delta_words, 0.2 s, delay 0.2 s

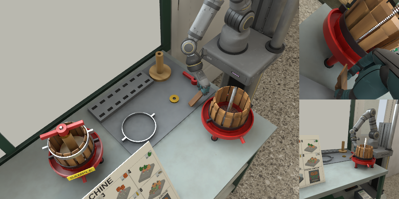R 175 946 734, 0 100 0, 46 0 -89, 12, tips 13 21 104, 13 55 105, 5 37 60. Base. Camera 1024, -5 80 59, 100 6 0

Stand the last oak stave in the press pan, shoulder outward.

R up 46 tipaway 0 close 3t500502500i500498500m500500501 B500500500
